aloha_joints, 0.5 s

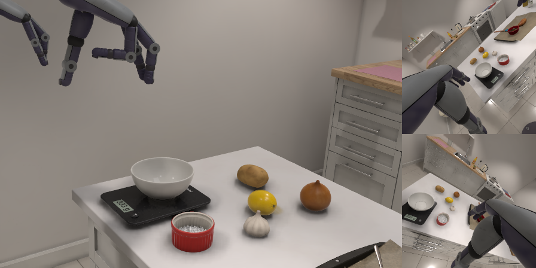R joints -37 -15 89 -47 93 45, 307 -349 382, 0 0 -100, 93 -38 0, 106, tips 17 -12 136, 28 114 137, 6 116 138, -11 31 89. L joints -65 4 93 -34 73 43, 321 16 343, 0 0 -100, -93 38 0, 106, tips 17 12 136, 28 -115 137, 5 -116 138, -18 -116 134. Camera -139 -998 567, 67 66 -34, 71 -70 4
[-1.126, 0.069, 1.624, -0.585, 1.282, 0.756, 1.00, 0.017, 0.012, 0.136, 0.028, -0.115, 0.137, 0.005, -0.116, 0.138, -0.018, -0.116, 0.134, -0.654, -0.270, 1.560, -0.813, 1.616, 0.788, 1.00, 0.017, -0.012, 0.136, 0.028, 0.114, 0.137, 0.006, 0.116, 0.138, -0.011, 0.031, 0.089]

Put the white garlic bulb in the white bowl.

[-1.126, 0.069, 1.624, -0.585, 1.282, 0.756, 1.00, 0.017, 0.012, 0.136, 0.028, -0.115, 0.137, 0.006, -0.116, 0.138, -0.018, -0.116, 0.134, -0.395, -0.182, 1.620, -0.735, 1.337, 0.698, 0.76, 0.017, 0.004, 0.138, 0.027, 0.101, 0.138, 0.005, 0.101, 0.138, -0.011, 0.030, 0.088]
